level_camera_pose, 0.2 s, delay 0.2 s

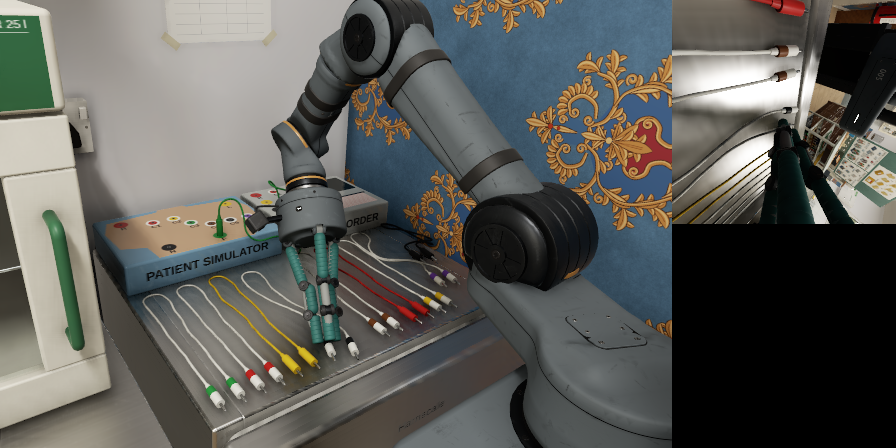R 10 429 586, 18 72 -66, 93 -35 -12, 13. Camera 451, 2 41 91, 100 -5 0
R502607397518572434593465488013

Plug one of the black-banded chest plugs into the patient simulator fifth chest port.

R497594404514586451595475483000
